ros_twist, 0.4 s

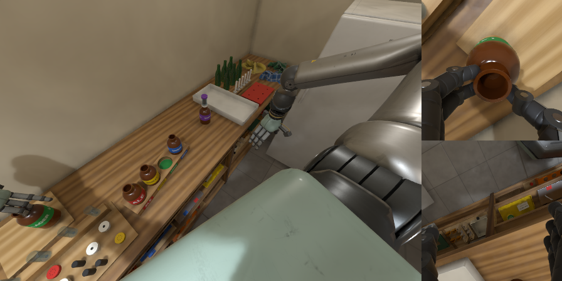R 361 -501 1098, 0 -1 -100, 0 100 -1, 126, tips 0 -75 145, 23 74 147, 0 74 147, -23 74 147. L 624 524 1036, 0 0 -100, 41 91 0, 28, tips 0 24 144, 23 -22 146, 0 -22 146, -23 -91 138. Base. Camera 120 -37 1653, 52 -32 -79, -52 -85 0

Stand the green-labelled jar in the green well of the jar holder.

right_twist: {linear: {x: 0.001, y: -0.001, z: -0.001}, angular: {x: 0.00, y: 0.00, z: 0.00}}
right_gripper: {position: 0.126}
right_thumb: {thumb_x: 0.000, thumb_y: 0.000, thumb_z: 0.000}
right_index: {index_x: 0.000, index_y: 0.000, index_z: 0.000}
right_middle: {middle_x: 0.000, middle_y: 0.000, middle_z: 0.000}
right_ring: {ring_x: 0.000, ring_y: 0.000, ring_z: 0.000}
left_twist: {linear: {x: 0.084, y: -0.178, z: 0.059}, angular: {x: -0.01, y: 0.00, z: -0.05}}
left_gripper: {position: 0.013}
left_thumb: {thumb_x: 0.000, thumb_y: -0.008, thumb_z: -0.009}
left_index: {index_x: 0.000, index_y: 0.006, index_z: -0.006}
left_middle: {middle_x: 0.000, middle_y: 0.009, middle_z: -0.005}
left_ring: {ring_x: 0.000, ring_y: 0.016, ring_z: 0.010}
cmd_vel: {linear: {x: 0.000, y: 0.000}, angular: {z: 0.000}}
